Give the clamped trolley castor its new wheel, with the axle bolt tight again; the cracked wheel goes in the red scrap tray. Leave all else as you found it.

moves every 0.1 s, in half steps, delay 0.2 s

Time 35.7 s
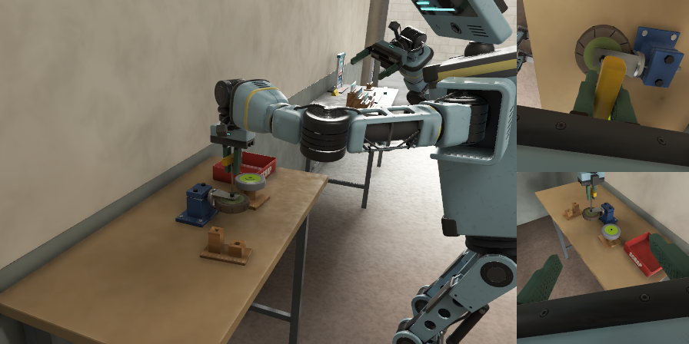C522 R589546583422541454441472575110e667577653 L487608508500600500407500537018e537561450

L500500500500424500500e500494500
L500500500500468500500
hold
hold
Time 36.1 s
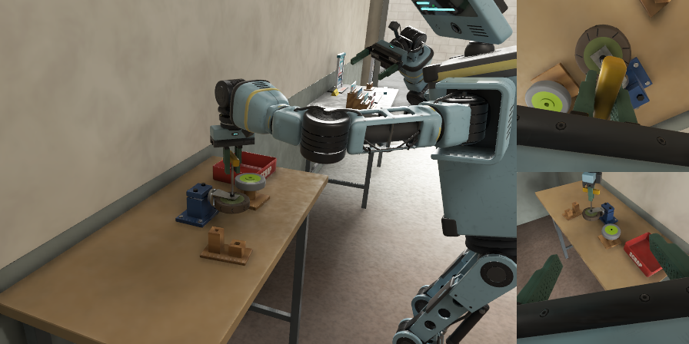C522 R589546583422541453441472575110e667577653 L487608508500600500407500464018e537561450

L499478496500512500500
L498460490500530500500
L495466479500560500500
L493486469500590500500
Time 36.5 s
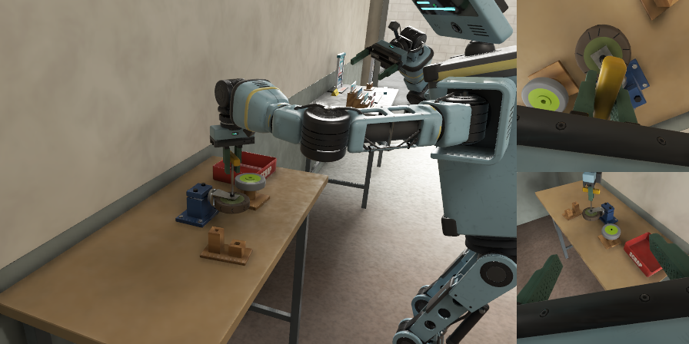C522 R589546583422541453441472575110e667577653 L487607508500600500406500465018e537560450

L492498465500602500500
L492502465500604502500
L492502465498606502500
L493502467498606500500
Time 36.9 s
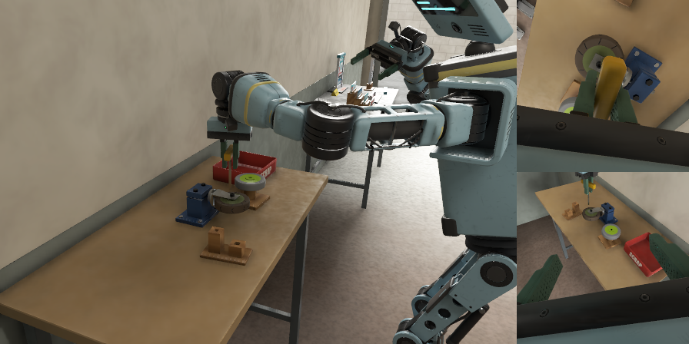C522 R589546583422541453441472575110e667577653 L485602502501600500402501522018e538558447

L493502467500606500500
L492504465500606500500
L492502465500604500500
L492502465500606500500e507492481
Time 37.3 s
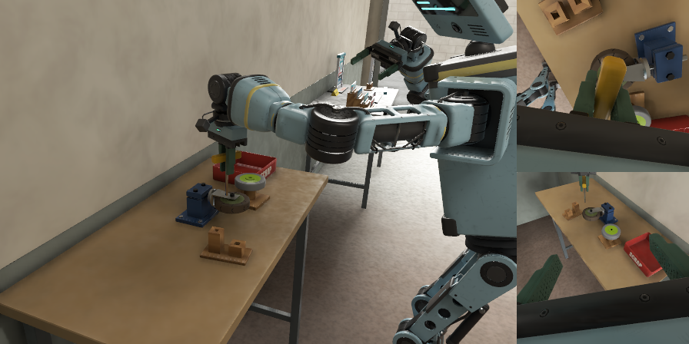C522 R589546583422541453441472575110e668577653 L484603496500600499439501579018e540559443

L493502467500606500500
L491502467500606502500
L491502467500606502500
L492504465500606500500
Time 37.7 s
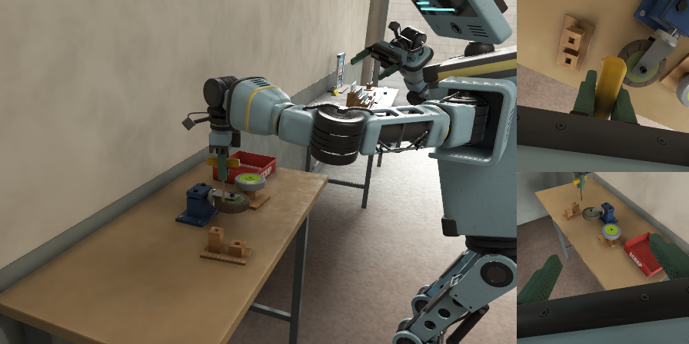C522 R589546583422541453441472575110e667577653 L482604487500600499522500598018e541558439

L492504465500604500500
L493504467500606500500
L493508467498606500500
L493516467498600500500
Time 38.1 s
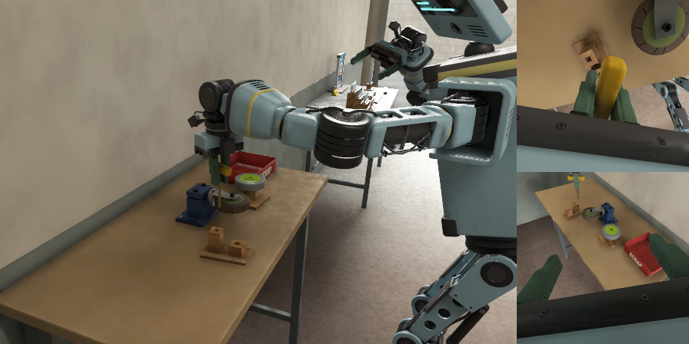C522 R589546583422541453441472575110e667577653 L480604480500600500584500554018e543558435

L494532475500578500500
L495542483500554500500
L498532490500528500500
hold
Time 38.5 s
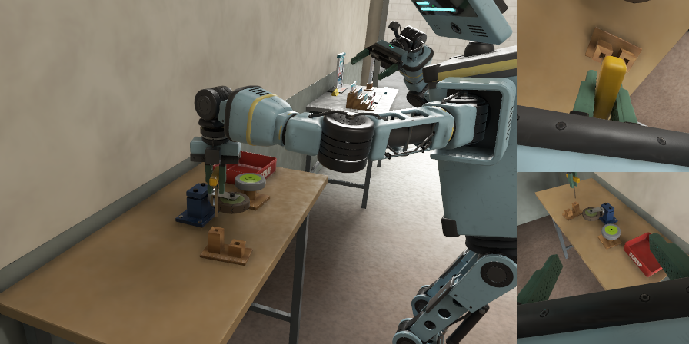C522 R589546583422541453441472575110e667577653 L479608473500600500599500486018e544559433

hold
L500498502500500500500
L500502502
L500520500
L500538500e500504500
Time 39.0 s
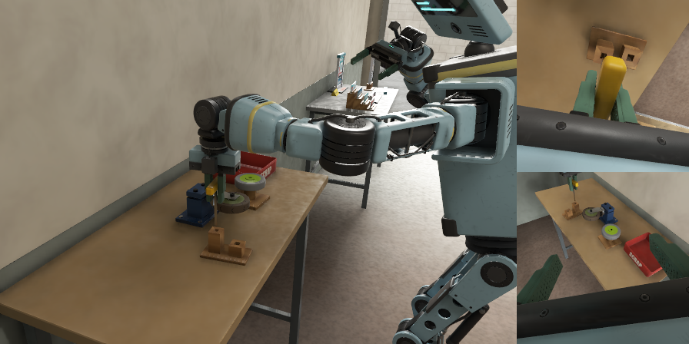C522 R589546583422541454441472575110e667577653 L478612472500600500597500474018e545561432

L500548500e500506500
L500550502
L500552500
L500548500500502500500
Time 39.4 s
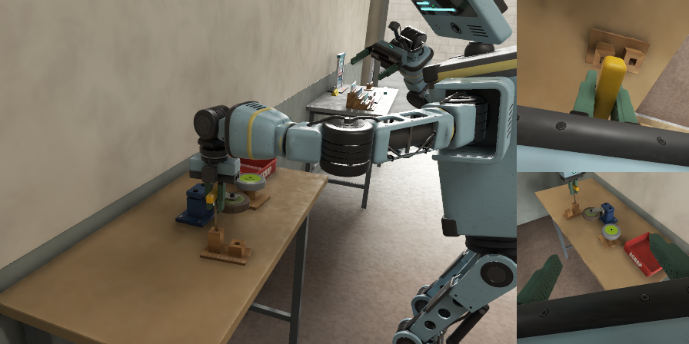C522 R589546583422541454441472575110e667577653 L478619472500600500597500474018e545562432

L500534500
L500522500
L500510500
hold
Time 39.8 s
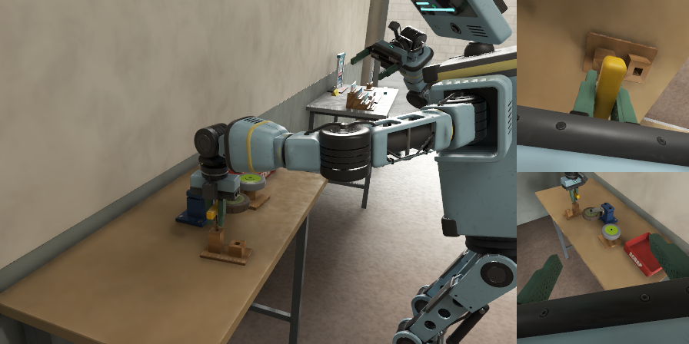C522 R589546583422541454441472575110e667577653 L479629472500600500596500473018e544565433

hold
L500500500500500500515
hold
hold
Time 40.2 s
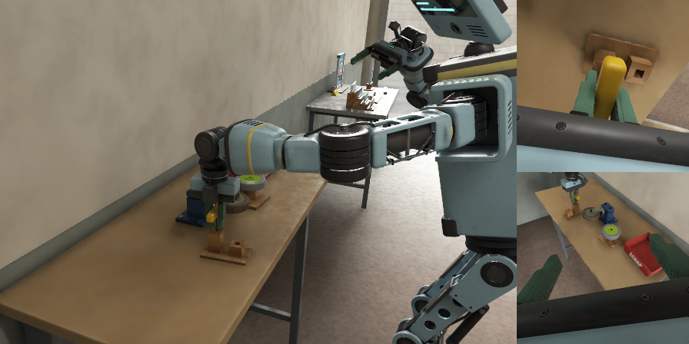C522 R589546583422541454441472575110e667577653 L479630472500600500596500473018e544565433

hold
L500494500
L500464500
L500430502500502500500
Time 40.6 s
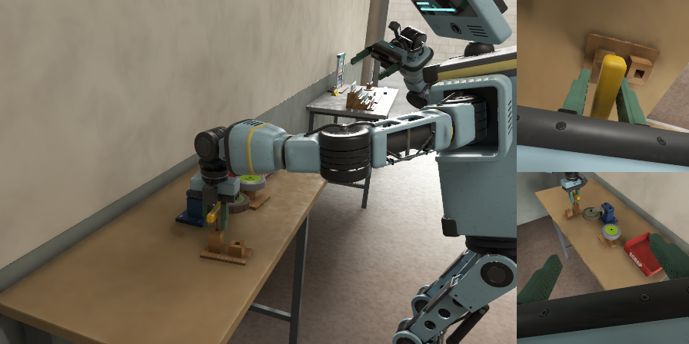C522 R589546583422541453441472575110e667577653 L479630472500600500596500473033e544565433

L503416508500512500500
L505422517500528500500
L508452539500564500500
L514482563500598500500
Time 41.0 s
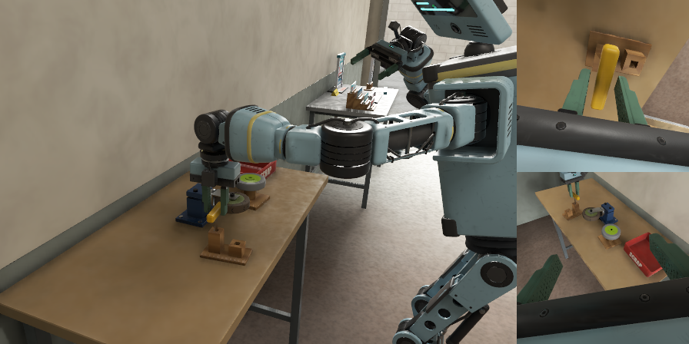C522 R589546583422541453441472575110e667577653 L479618473500600500595500469033e545562432

L518500572500614500500
L518502572500618500500e485496533
L518502572500618500500e485494535
L516502572500618500500
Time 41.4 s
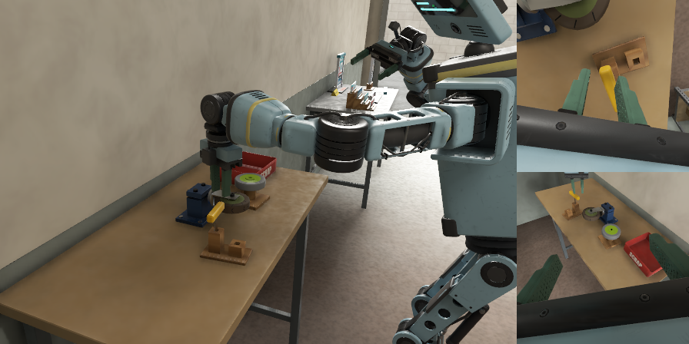C522 R589546583422541454441472575110e667577653 L481612484500600500558500419033e542561437

L518510572498618500500
L515512570500614500500
L513534553500586500500
L507552531500554500500
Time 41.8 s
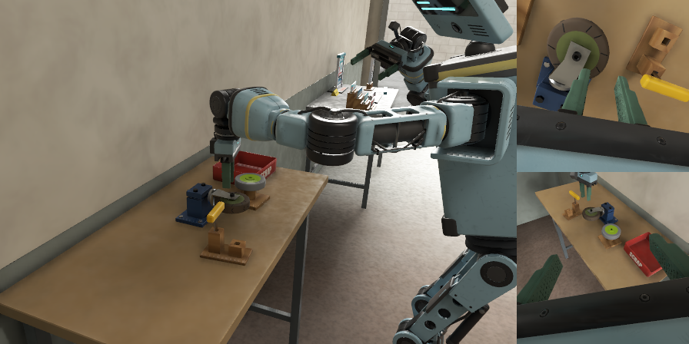C522 R589546583422541454441472575110e667577653 L485613500500600499475499403033e539560445

L504538514500526500500
L501512504502508500500
hold
hold
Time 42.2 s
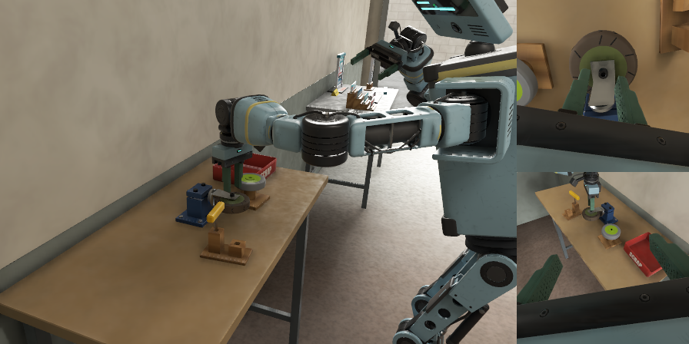C522 R589546583422541454441472575110e667577653 L487621508500600499434500425033e538564450

L498510500500500500491
L498518500
L498522500
L500520500
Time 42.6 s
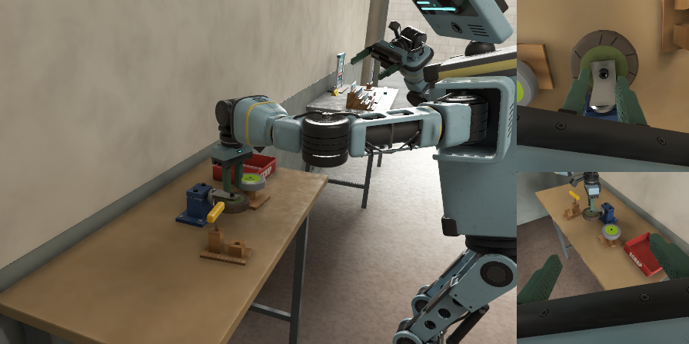C522 R589546583422541453441472575110e667577653 L487621508500600500434500425030e538564450

L500514500
L500504500500500502500
hold
hold
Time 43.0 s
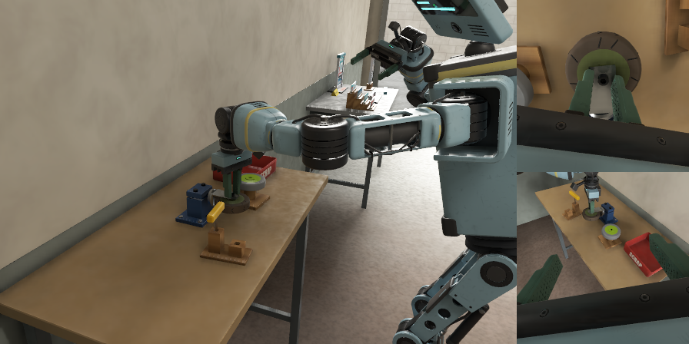C522 R589546583422541453441472575110e667577653 L487625508500600500434500425024e538566450

L500500500500452500477
L500500500500404500500
L500500500500386500500
L500500500500386498500e500496500
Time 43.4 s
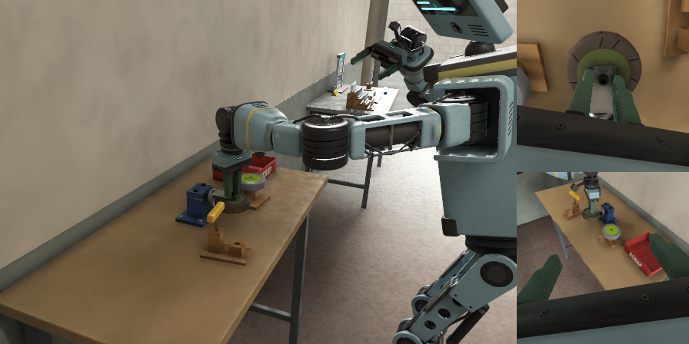C522 R589546583422541453441472575110e667577653 L487625508500600500437500423024e538566450

L500500502502386500500
L500500502502384500500
L500500502502384500500
L500500502502386500500
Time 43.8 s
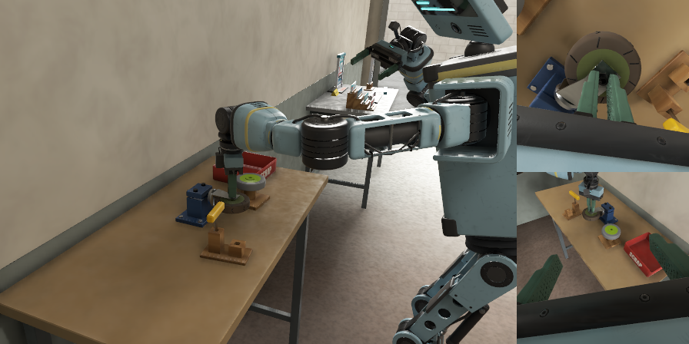C522 R589546583422541454441472575110e667577653 L487625508500600500525500403012e538565450

L500500502500384500500
L500500502500384500500
L500500502502384500500
L500500502502386500500e500496500
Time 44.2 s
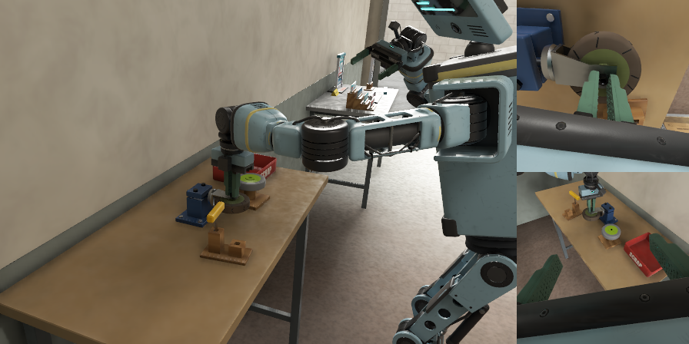C522 R589546583422541454441472575110e667577653 L487625508500600499590500455012e538566450

L498500502502386500500
L498500502500386500500
L498500502500386500500
L498500502500384500500
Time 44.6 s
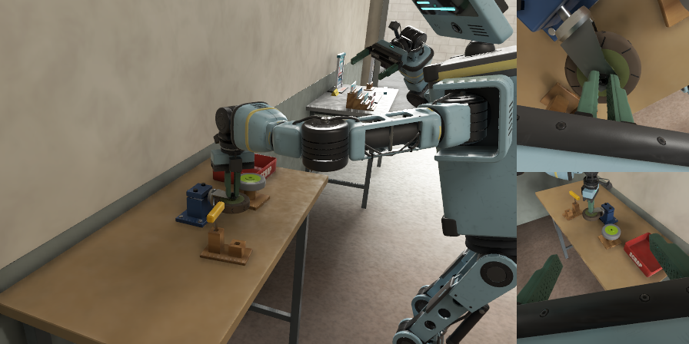C522 R589546583422541453441472575110e667577653 L487625508500600500592500539012e538566450

L498500502500384502500
L498500502500386502500
L498500502502384502500
L498500502502384500500
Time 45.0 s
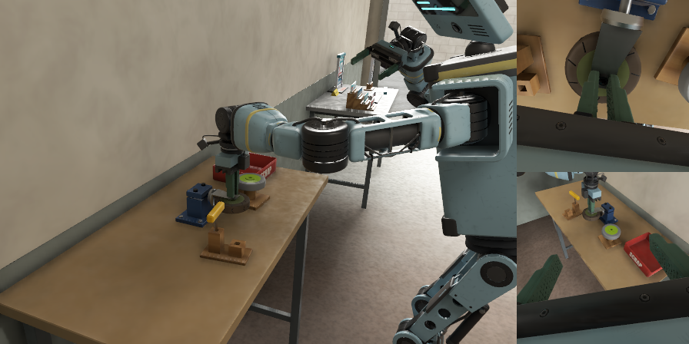C522 R589546583422541454441472575110e667577653 L487625508500600499532501595012e538567450

L498500500500386500500e498496500
L498500500500384500500
L498500500500386500500
L498500500500384500500
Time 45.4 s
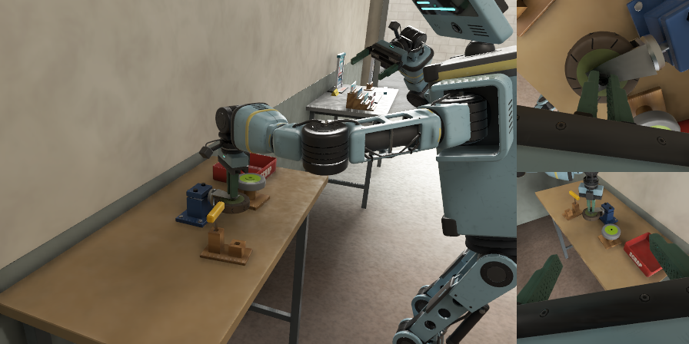C522 R589546583422541454441472575110e667577653 L487625508500600500449500586012e538568450

L498500500500386500500
L498500500500386500500
L498500500500386500500
L500500500500418500500
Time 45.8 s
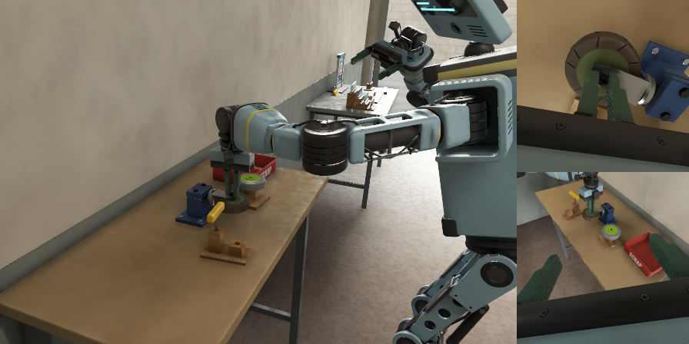C522 R589546583422541454441472575110e667577653 L487625508500600500402500519012e538568450

L500500500500464500500
hold
hold
L500500500500548500510
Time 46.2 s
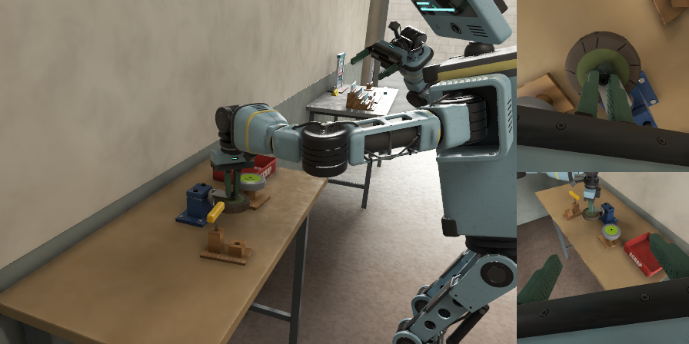C522 R589546583422541454441472575110e667577653 L487625508500600499408500462012e538569450

L500500500500596500500
L500500500500614500500e500490498
L500500500500614500500
L500500500500614500500
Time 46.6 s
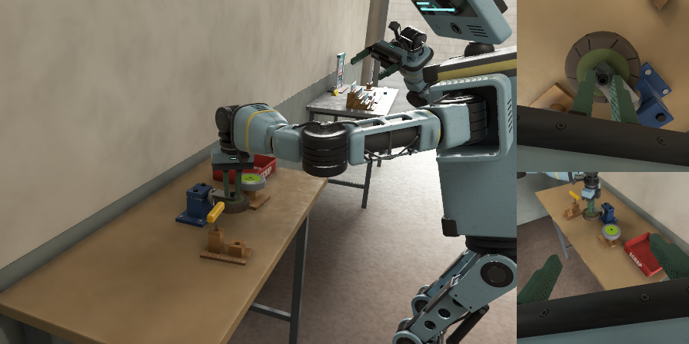C522 R589546583422541453441472575110e667577653 L487625508500600499401500484020e538569450

L500500500500614500500
L500500500500614500500
L500500500500614500500
L500500500500614500500
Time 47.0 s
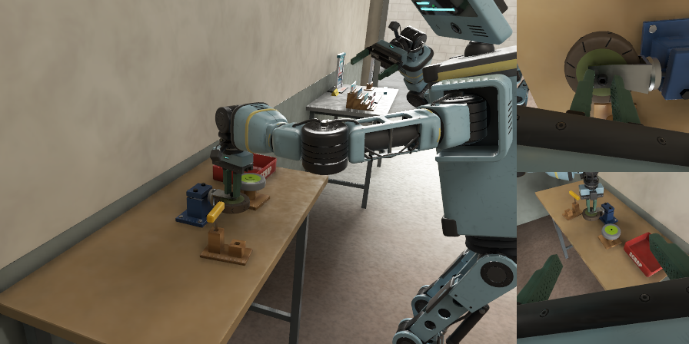C522 R589546583422541453441472575110e667577653 L487625508500600500430500572022e538568450

L500500500500616502500
L500500500500614502500
L500500498500614500500e500492500
L500500500500614500500
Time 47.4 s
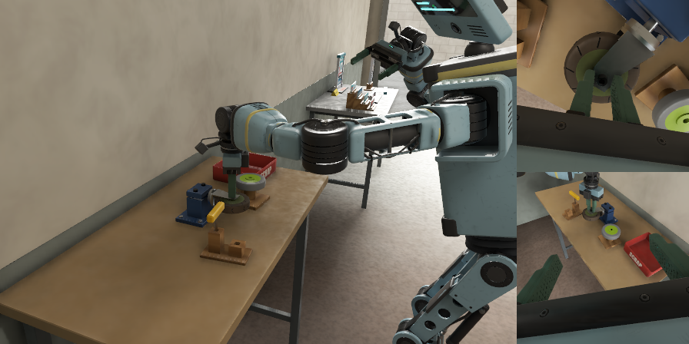C522 R589546583422541454441472575110e667577653 L487625508500600500497500600022e538568450

L500500502500614500500
L500504500498616500500
L500500500500614500500
L500498500500614500500
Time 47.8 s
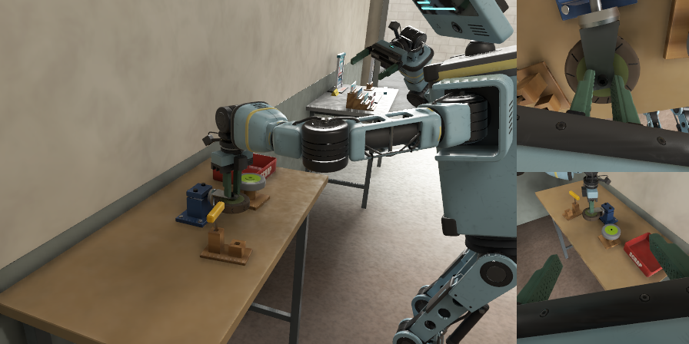C522 R589546583422541453441472575110e668577653 L487625508500600500573500568022e538567450

L500498500500614500500
L500500500500614500500
L500500500500614500500e500492498
L500500500500616500500
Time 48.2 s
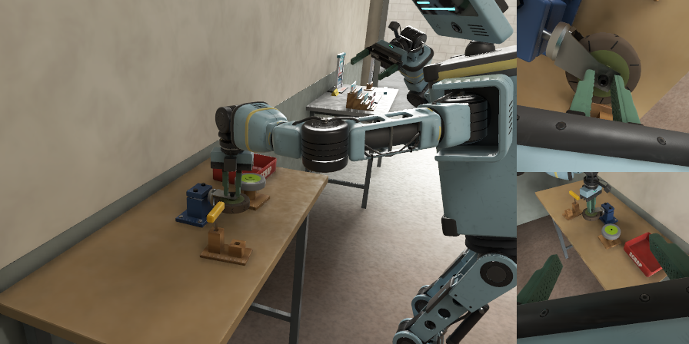C522 R589546583422541454441472575110e668577653 L487625508500600500598500479022e538567450

L500500500500616502500
L500500500500614500500
L500500500500614500500
L500500500500616500500
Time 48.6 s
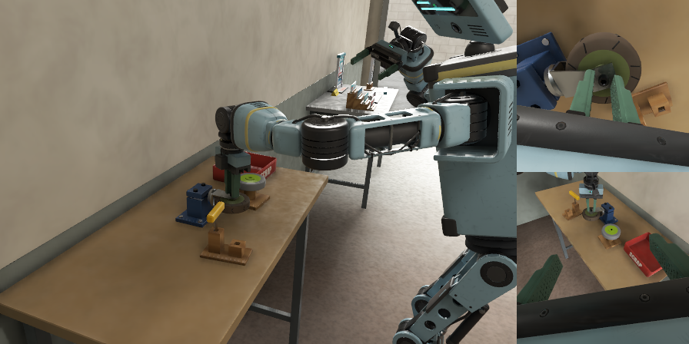C522 R589546583422541454441472575110e667577653 L487625508500600500549500413022e538566450

L500500500500614500500
L500500500498612500500
L500500500500580500500
L500500500500536500500
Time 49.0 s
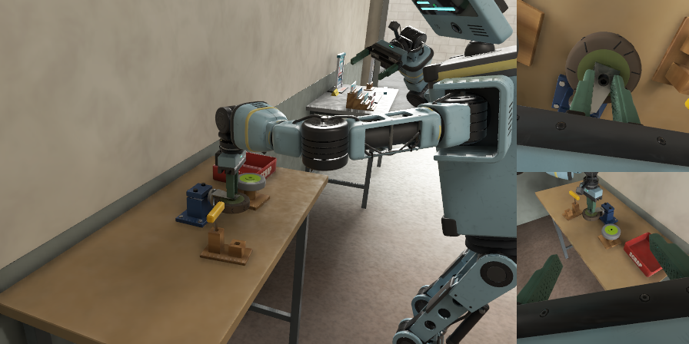C522 R589546583422541453441472575110e667577653 L487625508500600500466500406022e538566450

hold
hold
L500500500500452500478e500494500
L500500500500406500500
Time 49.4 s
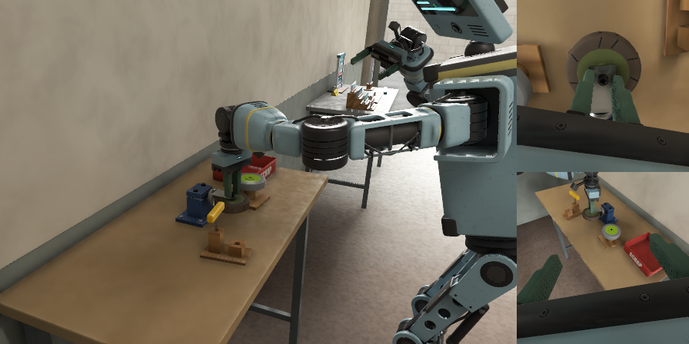C522 R589546583422541453441472575110e667577653 L487625508500600500435500424022e538566450

L500498500500388500500
L500500500500384500500
L500500502500384500500
L500500502500386500500
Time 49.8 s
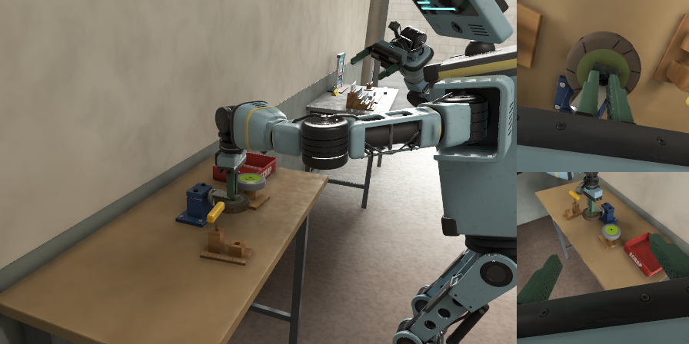C522 R589546583422541453441472575110e668577653 L487625508500600500473500404012e538565450

L500500502502386500500
L500500502502386500500
L500500502500386500500e500496498
L500500502500384500500
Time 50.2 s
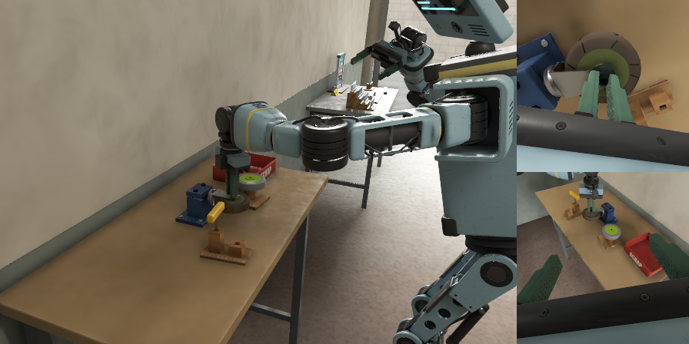C522 R589546583422541453441472575110e668577653 L487625508500600499555499417012e538566450

L500500502500384500500
L500500502502386500500
L498500502502386502500
L498500502500384500500
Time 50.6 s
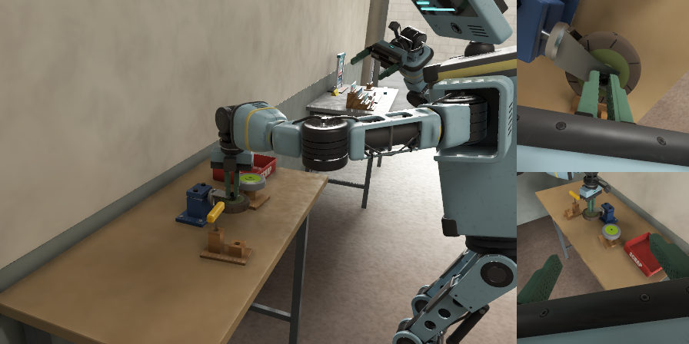C522 R589546583422541454441472575110e667577653 L487625508500600499600500497012e538566450

L498498502500384500500
L498498502500386500500
L498498502502386502500e500496498
L498498502500386502500
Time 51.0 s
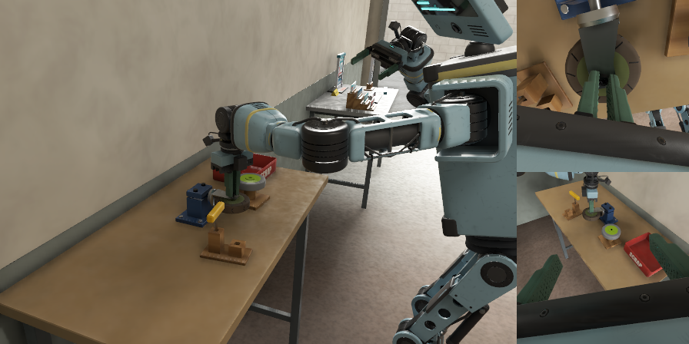C522 R589546583422541454441472575110e667577653 L487625508500600499575500566012e538567450

L498498502500384502500
L498498502500384500500
L498498500502386500500
L498498500502386502500
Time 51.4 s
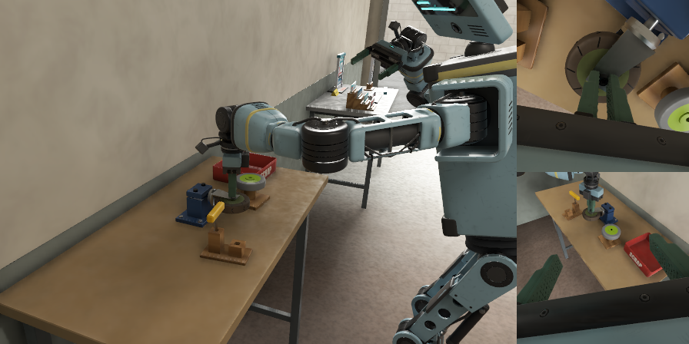C522 R589546583422541453441472575110e667577653 L487625508500600499489501599012e538567450

L498498500500386500500
L498498500500386500500
L498498500500386500500e500496500
L498498500500384500500
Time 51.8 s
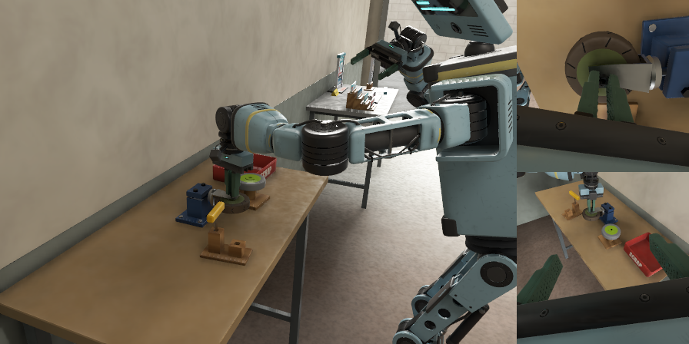C522 R589546583422541454441472575110e667577653 L487625508500600500418500557012e538568450

L500498500500386500500
L500498500500420500500
L500500500500464500500
hold
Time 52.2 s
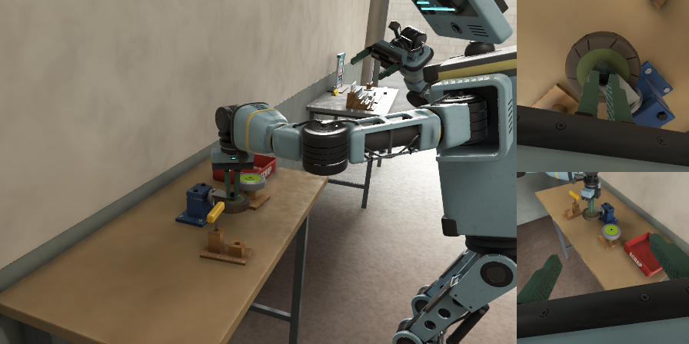C522 R589546583422541454441472575110e667577653 L487625508500600500403500476012e538568450

hold
L500500500500548500511
L500500500500596500500
L500500500500614500500
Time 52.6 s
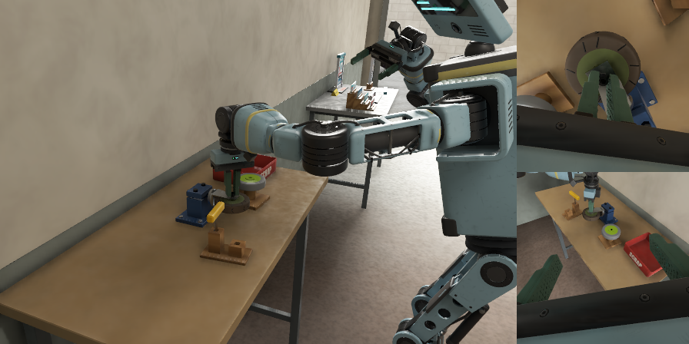C522 R589546583422541454441472575110e667577653 L487625508500600500408500461012e538569450

L500500500500614500500
L500500500500614502500
L500500500500614502500
L500500500498614500500e498490500
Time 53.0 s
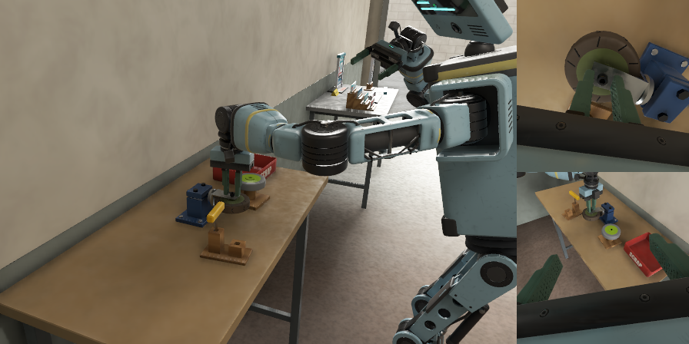C522 R589546583422541453441472575110e667577653 L487625508500600500407500536023e538568450

L500500500498614500500
L500498500500616500500
L500498500500616500500
L500500500500614500500
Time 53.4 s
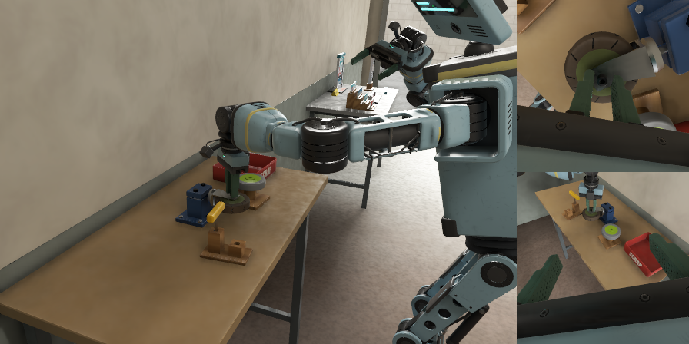C522 R589546583422541454441472575110e667577653 L487625508500600499465501594023e538567450

L500500500500614500500
L500500500500614500500
L500500500500614500500
L500500500500616500500
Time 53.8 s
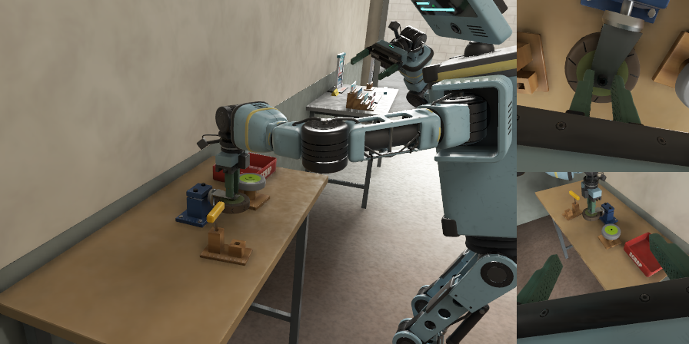C522 R589546583422541454441472575110e667577653 L487625508500600500548500588023e538567450

L500500500500616500500e500492500
L500500500500614500500
L498500500500614500500
L500502500500614500500
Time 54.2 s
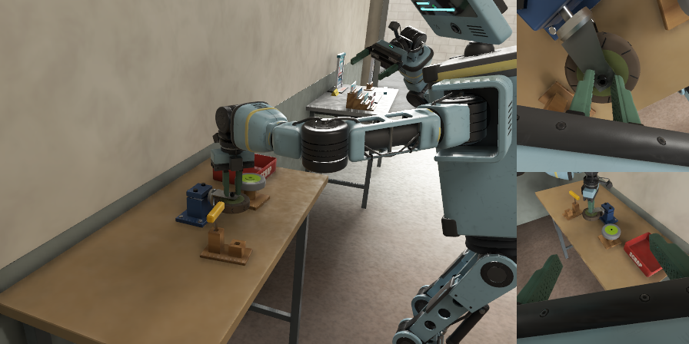C522 R589546583422541453441472575110e667577653 L487625508500600500598500521023e538566450

L500500500500616500500
L500500500500614500500
L500500500500616500500
L500500500500614500500
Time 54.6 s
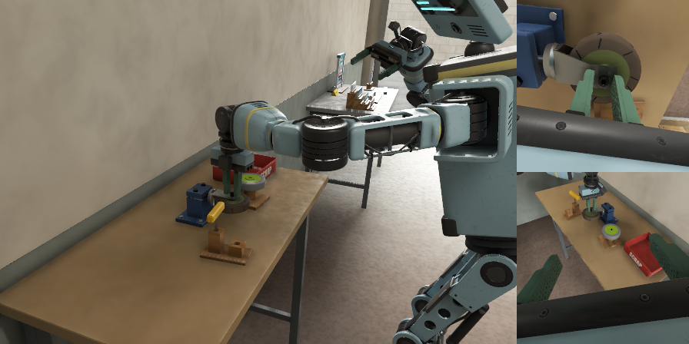C522 R589546583422541453441472575110e667577653 L487625508500600500581500441023e538566450

L500500500500614502500e500492498
L500500500500614502500
L500498500498614500500
L500500500498614500500
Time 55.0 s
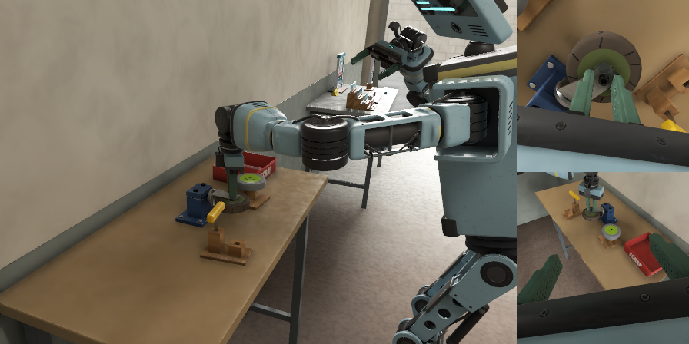C522 R589546583422541454441472575110e667577653 L487625508500600500508500400023e538565450

L500500500500580500500
L500500500500536500500
hold
L500500500
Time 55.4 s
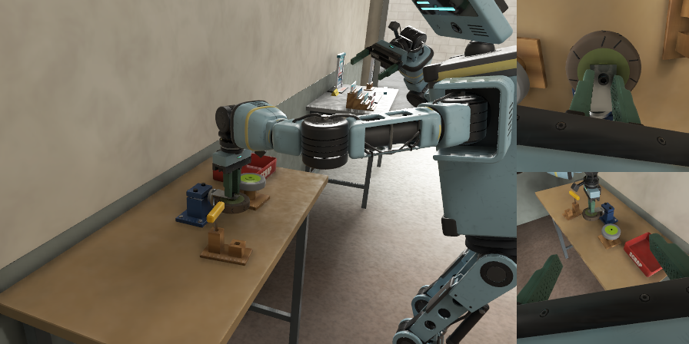C522 R589546583422541453441472575110e667577653 L487625508500600500438500422023e538565450

L500500500500496500478
L500500500500464500500
L500500500500420500500
L500500500500394500500
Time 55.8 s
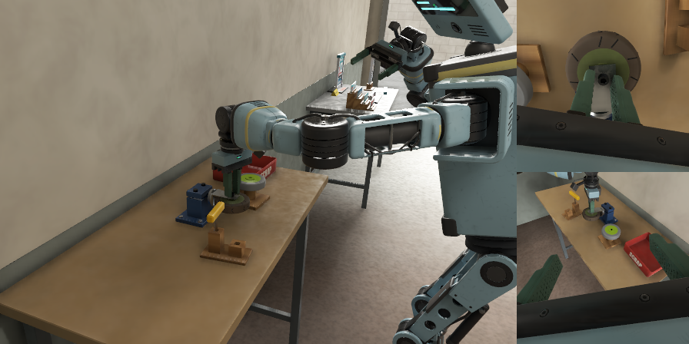C522 R589546583422541453441472575110e667577653 L487625508500600500435500424022e538565450

L500500500502388500500
L500500500502384500500e500496498
L500500502500384500500
L500500502500384500500
